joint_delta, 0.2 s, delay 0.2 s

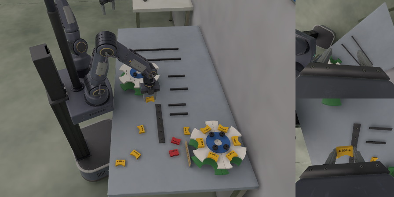R joints 1 12 -18 122 -23 42 -77, 342 -321 981, 0 0 -100, 97 -25 0, 50. L joints 20 0 8 85 -20 90 -80, 365 386 1222, 0 1 -100, 92 39 0, 81. Torso joints 575. Base. Camera -81 -1185 2036, 29 61 -74, 90 -44 -1

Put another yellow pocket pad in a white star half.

R374579586462495536596488 B500500500
